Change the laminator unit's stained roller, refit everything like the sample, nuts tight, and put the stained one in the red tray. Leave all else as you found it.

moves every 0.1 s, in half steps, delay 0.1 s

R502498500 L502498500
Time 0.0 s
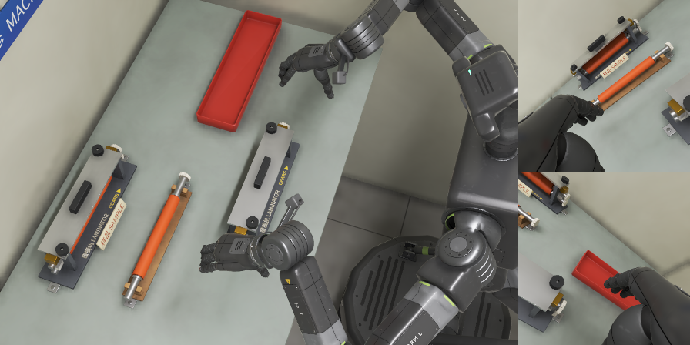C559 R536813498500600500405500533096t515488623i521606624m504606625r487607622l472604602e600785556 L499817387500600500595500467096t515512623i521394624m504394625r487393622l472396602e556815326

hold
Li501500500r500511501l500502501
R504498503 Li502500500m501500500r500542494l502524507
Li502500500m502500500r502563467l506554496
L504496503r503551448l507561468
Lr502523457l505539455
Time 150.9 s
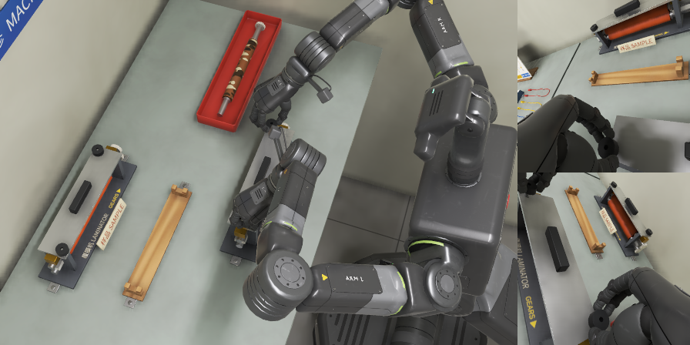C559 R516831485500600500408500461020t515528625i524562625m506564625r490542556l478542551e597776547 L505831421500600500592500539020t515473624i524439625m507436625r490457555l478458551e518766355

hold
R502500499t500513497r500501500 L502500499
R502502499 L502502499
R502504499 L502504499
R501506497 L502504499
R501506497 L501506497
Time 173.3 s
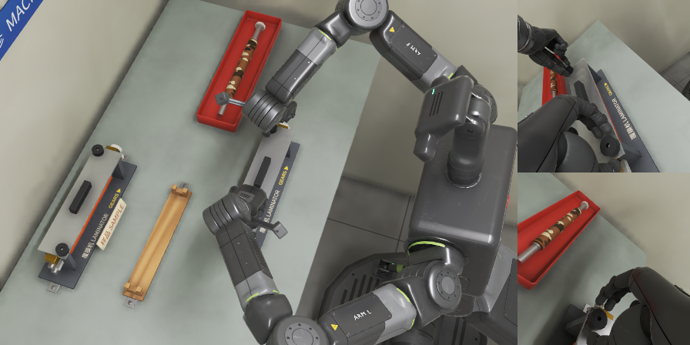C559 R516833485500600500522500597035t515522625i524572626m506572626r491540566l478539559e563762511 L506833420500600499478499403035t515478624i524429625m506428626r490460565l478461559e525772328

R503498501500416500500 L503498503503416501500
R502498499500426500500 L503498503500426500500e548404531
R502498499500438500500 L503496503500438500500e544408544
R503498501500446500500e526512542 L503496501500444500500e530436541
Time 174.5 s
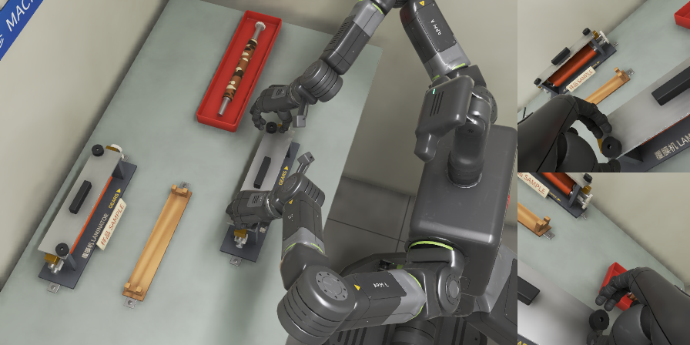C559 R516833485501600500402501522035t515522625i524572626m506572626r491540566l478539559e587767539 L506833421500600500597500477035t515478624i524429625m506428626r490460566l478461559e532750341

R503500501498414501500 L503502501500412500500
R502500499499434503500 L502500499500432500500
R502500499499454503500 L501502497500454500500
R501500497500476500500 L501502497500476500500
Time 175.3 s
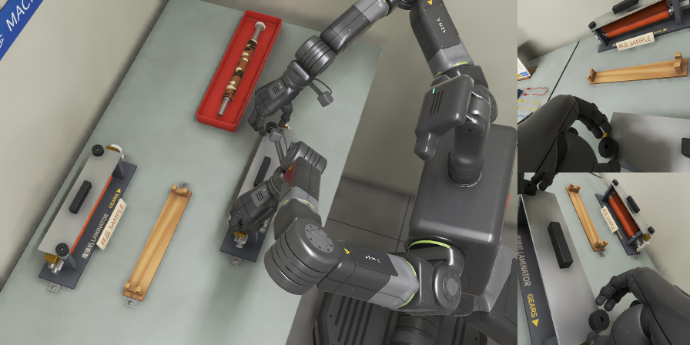C559 R517834485500600500408500461035t515522625i524572626m506572626r491540566l478539559e597777547 L506834421500600500592500539035t515478624i524429625m506428626r490460566l478461559e527749361

Rt500506500i500494500m500494500 L501498497500502500500t500495500i500504500m500506499
R502500499500504500500 L501500497500504500500
R502500499500508500500t500505500i500494500m500494500 L501500497500508500500i500504500m500505500
R501500497502510499500t500506499i500496499m500496499e497492497 L501502497500510500500t500496500i500504500m500503500
R501500497502512499500t501518494i499491497m499491496r500500498l501501498 L502500499500514500500t501485496i499507498m500507498r500500499l501500499
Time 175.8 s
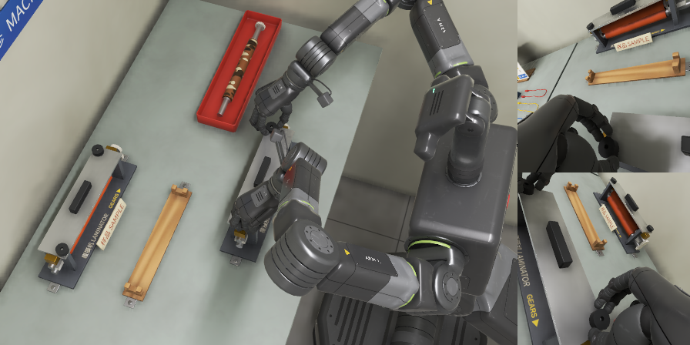C559 R517834485500600500407500464024t515527625i524566626m507567626r491540566l478539559e597776547 L506834421500600500593500536026t515474624i524432625m506433625r490460566l478461559e527750360

R501500497500518500500t502522492i498490496m499489495r500500497 L502500499500518500500t504466486i498516495m499515493r500500497l501500497e504498486
R501498497500538500500t502518494i499493498m499491496l501501497 L502498499500538500500t505460480i497518493m499519491
R501496497500566500500t502518494i499492498m500490496r500500497 L501496497500566500500t504465483i498516494m500517491r500500497
R499494498502588499500t502519494i499490497m500489496r499500497l500500498 L501494497502588499500t504463482i498518493m500520491r500500497l501499498
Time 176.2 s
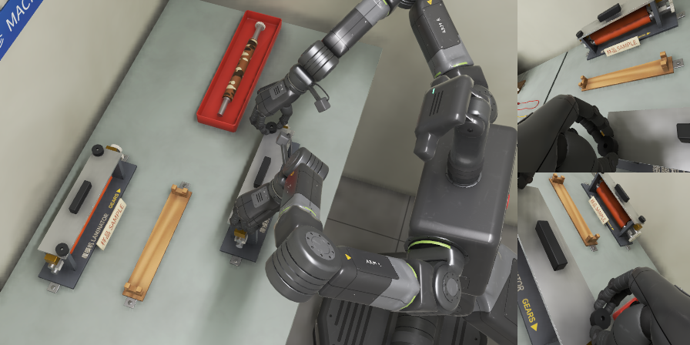C559 R517835485500600500402500478020t515530623i524564625m506566625r491540563l479540557e595775546 L506835421500600499598500521019t516469623i523436624m505435624r490460563l479461557e528750356

R499496498502600499500t502518494i498490497l500500498 L501494497502600499500t503466485i498517494m500518492l501499498e501560382
R499496498500606500500t502520493i498490497m500488496r500500497l500500498 L501494497502606499500t501472489i498513496m500514495r500500497l500499498
R499496498500602500500t502515496i498493498m500491497l500501498 L503496497502600499500t500480493i498509498m501510497l500500498
R500496500500592500500r500501497l500501498 L503496497503590501500t498486496i499506499m501507498r500499497l500500498
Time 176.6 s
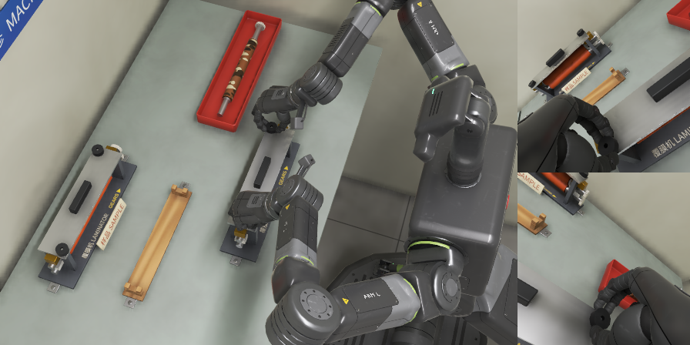C559 R516834485501600500410501543020t515530624i524563625m506566625r490540560l479540554e584767537 L506834421501600499590499456018t517470624i524436625m505436624r490460560l479460554e528760334

R501496502500584500500m499490496l500501498 L502496499501584502500t498492498i499504499m501505498l500499498
R503496501500580500500m499491497l500501498e449486441 L502496499500580500500t497495499i499502499m501504499r500499498l500499498e499550466
R503496501502578499500t501509498i499496499m500494498r500501499 L502496499500578500500t497497499i499501499m500503499r500499499e487566475
R503496501502580499500t501508498m500495498 L504496499502580499500t497495499r500498499e477584487
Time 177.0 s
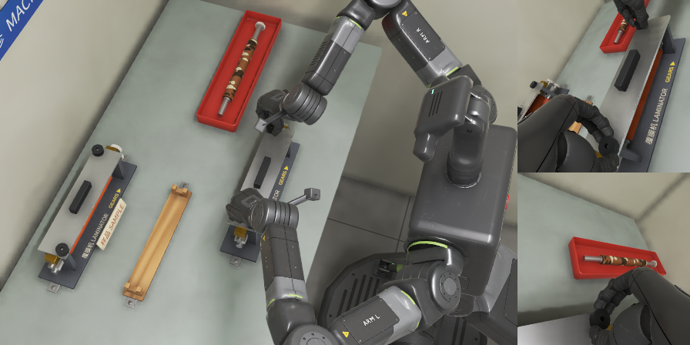C559 R516834485500600500452501588020t515530624i524564625m506566625r490541557l478541552e572764525 L506834420500600499548500412021t516471624i524436625m506435625r490459557l478459552e530771323

R503496501500586500500t500507498i499497499r500501499e463494445 L504498499501586497500t498493498i499503499m500504498e473584501
R503496501500590500500t500506498m500495498r499501499e469482437 L503498497499592498500t499488497i499507499m500507497
R503496503500600500500 L504498499500602500500t500483494i499510497m500511495
R503496503500608500500t500509498i500495499e467512456 L504496499500610500500t501481494i499512497m500512495
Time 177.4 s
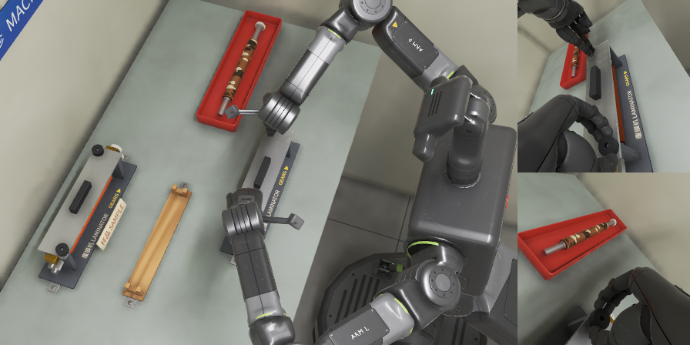C559 R516834485500600500510500600021t515529624i523564625m506566625r490542556l478542551e565762513 L506834420500600500491500400021t515470624i523434625m506434625r490457556l478459551e525785323

R505498503500614500500t501514496i499493498m500492497r500501500 L502498499500616500500t501483494i499511496
R504496501500616500500t501517495i499492498m500491497 L502496499500618500500t502484495i498510497e453516593
R505496503500616500500t502518495 L502496499500618500500t502486496i498508498m500511496l500499500
R504496501500616500500t502519494i499491497m499490496 L502496499500618500500e466500606
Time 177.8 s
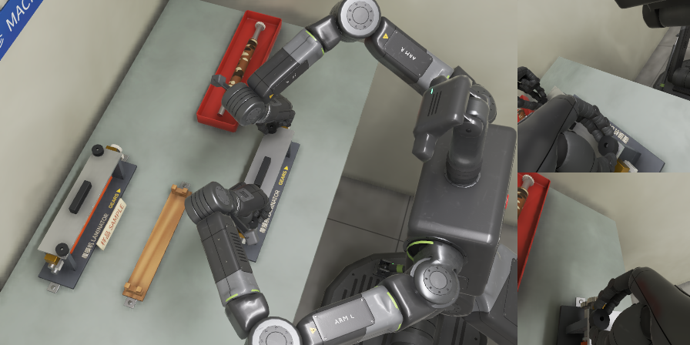C559 R516834486500600500577500563021t515529624i524563625m507566625r490543556l478542551e559766507 L506834420500600500423500436019t514469624i524436625m506434625r490457556l478459551e516790337

R506496500500616500500t502517495i499492498m499490497 L501496497500618500500t502486496m500510496
R506496500500616500500t501513496i499494498m500492497 L501496497498618501500t502488496i499507498m500508497e486478597
R506496500500618500500t501508498i499497499m500495498 L502498499498618501500t502490497i499506498m500507497e497450592
R506496498500616500500t500507498m500496498 L502496499499616503500t502490498i499504499e510418583
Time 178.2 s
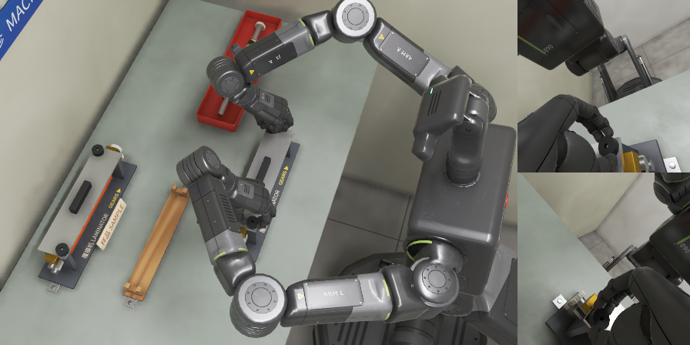C559 R516834486500600500599500487020t515529624i524563625m506565625r490543556l478542551e560770512 L505834420501600501401500513020t514470624i524436625m506435625r490457556l478458551e510789357

R506496498500608500500i499498500m500496499 L501496497500608500500t502490497e517424564
R506496498500596500500t501508498e548502562 L499496498500596500500t502486496i499506498m500508497e518432553
R503498497500574500500t502512497i499496499m500494498 L499500498500574500500
R503498497500554500500 L499498498500556500500t501484496i499507498m500509497e508482516
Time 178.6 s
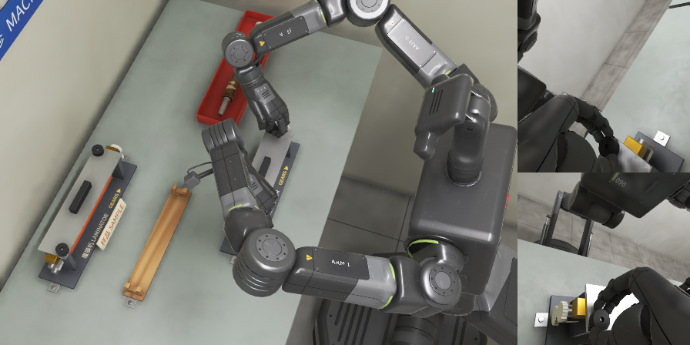C559 R517834486500600500563500422021t514528624i524563625m507566626r490543556l478542551e569769525 L505834421500600500437500578020t515471624i523436625m506435625r490457556l478458551e513775370

R503498497500530500500t502510498i499497499e520504523 L499498496500532500500t501483495i499508498
R501498497500512500500t502506499i500499500m499496499 Lm500510497
Rr500500501l500499501 L501500497500502500500t502484496i499507498m500508497r499500499
R501498497 Lt502487497i499505499
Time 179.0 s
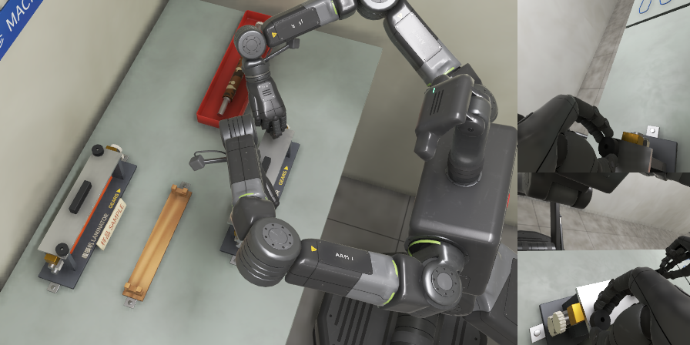C559 R517834486501600500540499409021t514528624i524563625m506566626r490543556l478542551e574770530 L505834421500600500460500592020t514471624i523437625m506435625r490457556l478458551e514772373

Rt502505499r500499502l501499502 Lt502490498i500504499m500506498
Rt501503499i500499499m500498499r500499501l501500501 Lt501493498i500502499m500504498
R501496497501498502500t500501500i499500500m500499500r500500499l500500499 L499498498500496500500t500498500i500501500m500501500
R501496497501492502500t499500500i500501500m500501500 L499496496501490502500t500501500i500499500m500499500
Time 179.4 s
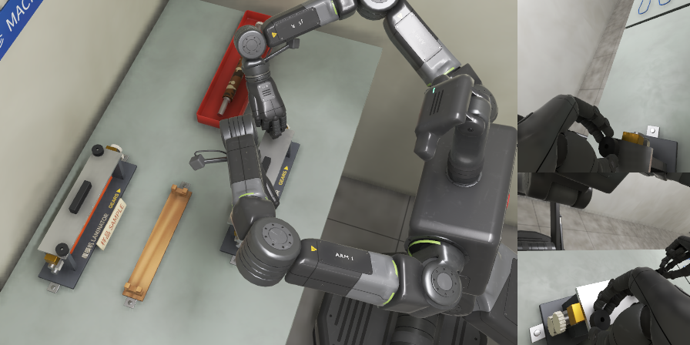C559 R517834486501600500541499409022t515528624i524563625m506566626r490542558l478541553e574770530 L505834421500600500460501592021t514472624i524436625m506435625r489457556l478458551e514772373

R501494497500486500500t500499500i500502500m500502500 L501494496501484502500t500501500i500499500m500499500
R499494498500472500500t500498500i500502500m500503500 L501494497502470499500t500502500i500498500m500498500
R499494498500436500500t500497500i500503500m500503500 L501496497502434499500i500497500m500498500e496508487
R499494498502400499500t500495500i500507500m500505500r500499502l501500501 L503496497502400499500t501505500i500494500m500495500r500500502l500501501e498506467
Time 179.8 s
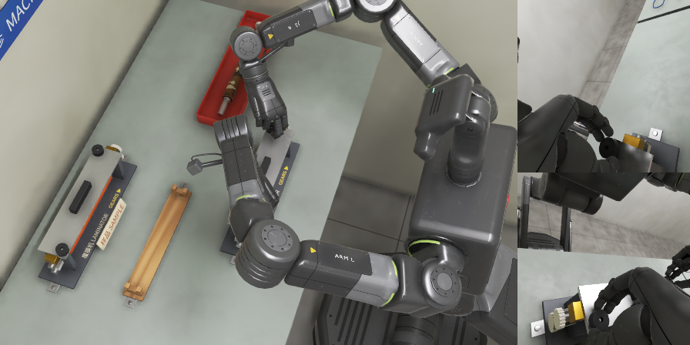C559 R517834486500600500555500416026t515526624i524565625m506569626r490542556l478541551e572770529 L505834420500600500446500584025t514474625i524434625m506433626r489457556l478458551e514772372

R499494496502384499500m500503500l501499503 L503496495500384500500r501503503l501502505
R501494496500380500500r500498506 L503494495500382500500r501502506l500501503e503502434
R501494497500382500500m500500499r500500504l501499505 L505492496500382500500r500501503l501502505
R502494499500382500500r500500503 L506492498500382500500r500500502l501501504e511510406
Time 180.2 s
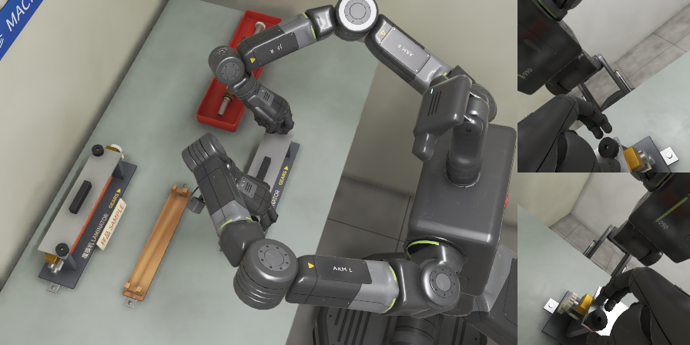C559 R516833486500600499598500480035t515522624i524572625m506572626r490541561l478540554e561773517 L505833420500600499402500520035t514478625i524429625m506428626r490460560l478459555e514773363

R502496499502380499500r500500502l500499504e486484463 L506496500502380499500i500499500r500500502e513532393
R499496498502382499500r500500502l500500502 L504498501503382501500
R499496496500382500500r500500502l500500502e511458482 L504498501503382501500r500500502l500500502e538498399
R501498497500382500500r500500502e523450492 L504498501501382502500r500500502
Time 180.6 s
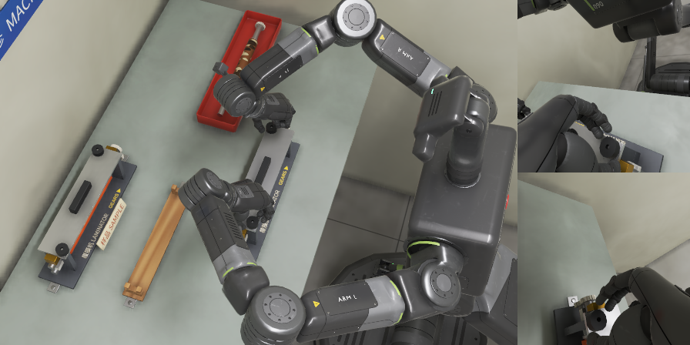C559 R516833486500600500580500560036t515521624i524572625m506572625r490541564l478539558e558770510 L506833420500600499420500441035t514479625i524428625m506428626r490459563l479461558e517776343

R504498501500382500500 L505496503500382500500r500500502
R504498501500388500500e531486538 L506496504502386499500r500500502e553458443
R502498499500400500500r500499501 L504496505503400501500
R502498499500412500500 L504498505501412502500
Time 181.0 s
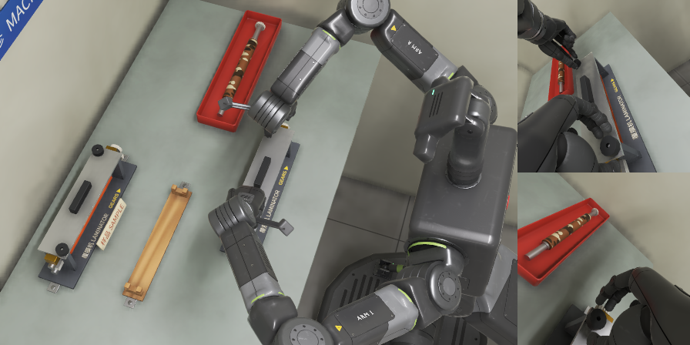C559 R516833485500600500512500599036t515521624i524572625m506572625r490541565l479539559e564762512 L506833420501600500488500401036t514479625i524428625m506428626r490459565l479461560e527770327

R502498499500422500500 L503498503500422500500e547406522
R504498501498434501500 L503496503500432500500e548400543
R504498501498442501500 L503496501500440500500e537424542
R503498501500448500500 L504498501500446500500e521458531
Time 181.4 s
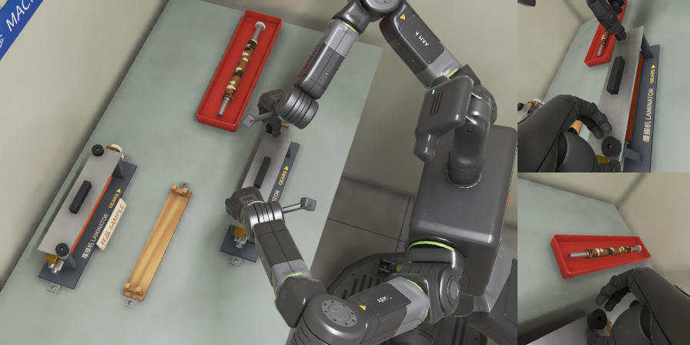C559 R516833485500600500460500592036t515521624i524572625m506572625r490540566l479539559e570761521 L506833420500600500539500408036t514479625i524428625m506428626r490459566l479461560e537753330

R500496500500446500500 L503498501500446500500e510474524
R502498499500440500500 L501498502500438500500e495490523
R504500499498432501500 L501498502500428500500e480508521
R504500501498426501500 L499498504501422502500e466518526
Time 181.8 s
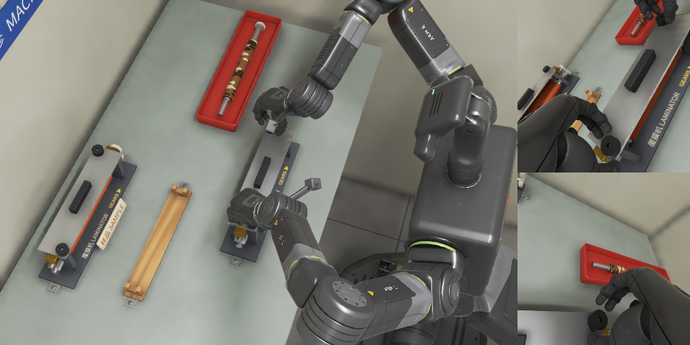C559 R516833485501600501427500568036t515521624i524572625m506572625r490540566l479539559e577763529 L506833420501600500573499431036t514479625i524428625m506428626r490459566l479461560e539747335

R504500501498414501500 L499500504501412502500e453526543
R504500501500398500500e569538563 L499500503500398500500e445526569
R505502503500398500500 L501500502500398500500
R505502503498408501500 L501502502500408500500
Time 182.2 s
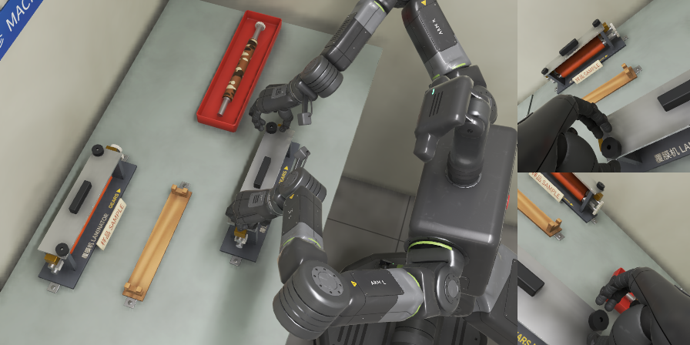C559 R516833485501600501401501510036t515521624i524572625m506572625r490540566l479539559e589769541 L506833421500600500599500489036t514479625i524428625m506428626r490459566l479461560e531751343

R503502501498426501500 L502502499498426501500
R502500499499446503500 L501502497500444500500
R501498497501468502500 L501502497500468500500
R501498497500486500500 L501500496500486500500
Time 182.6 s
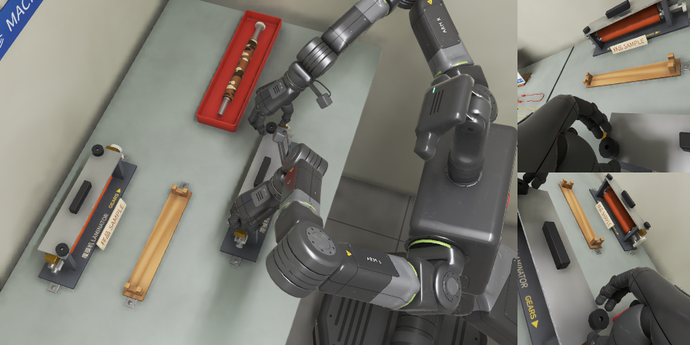C559 R517834485500600500407500464036t515521624i524572625m506572625r490540566l479539559e596776547 L506834421500600500593500536036t514479625i524428625m506428626r490459566l479461560e528749359

Re499496498
L501498497
hold
hold
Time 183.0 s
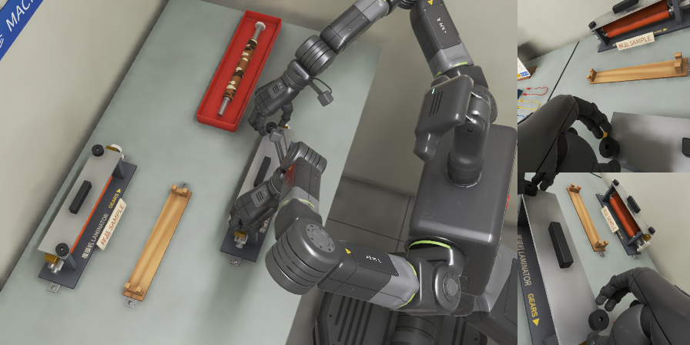C559 R517834485500600500408500461036t515521624i524572625m506572625r490540566l479539559e597776547 L506834421500600500592500539036t514479625i524428625m506428626r490459566l479461560e528749361

R502502499500504500500t500504500i500496500m500497500 L502500499500504500500t501495500i500503500m500505500
R502502499500506500500t500505500i500495500m500496500 L502500499500506500500t501494500i500504500m500506500
R501502497500508500500t500505500m500496500 L501502497499508498500t500494500i500504501m500506500
R501500497502510499500t500505500i500495500m500496500 L501502497499510498500t500496500i500504501
R501500497502516499500t500501500i500499500m501500500 L501500497500516500500t500499500i499500500m500502499
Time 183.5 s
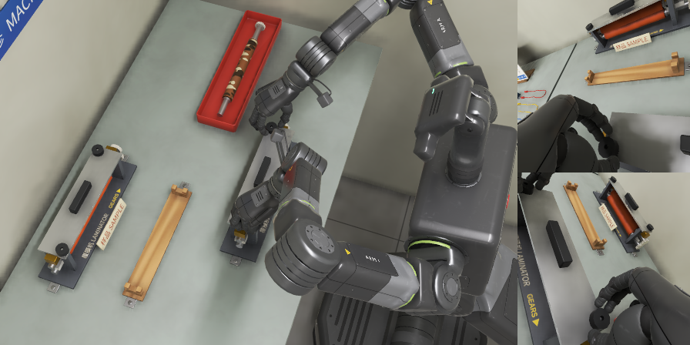C559 R517834485500600500407500464027t515526624i524568625m506568625r490540566l479539559e597776547 L506834421500600500593500536026t515473625i524431625m506433626r490459566l479461560e527749360

R501498497500524500500t501513496i499494498m500494498r500500499l500500499 L502498499501524502500t501489497i499505498m500506497r500500499l500500498
R501498497500550500500t503527490i498487496m500487495r500500497l500500497 L504498499502548499500t502480494i499508497m499510496r500500497e505506450
R499496498500576500500t505537483i497482494m499481492l501500497e465478476 L504496499502576499500t501480493l501500497
R499494498502594499500i497482494r500500497 L503494497502594499500t500485495i499505499m500509497r500500497e502544392
